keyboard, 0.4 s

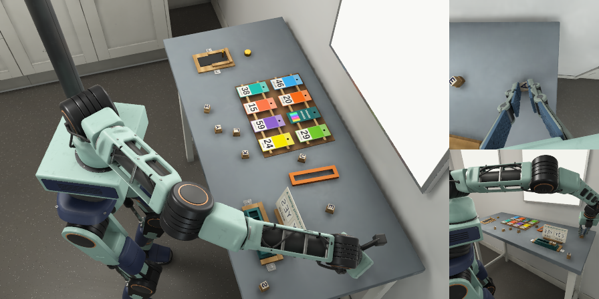R 355 1160 457, 38 88 28, 59 1 -81, 17. Base. Camera 1199, 0 82 58, 100 0 0

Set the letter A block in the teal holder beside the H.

> a1 r22 x6
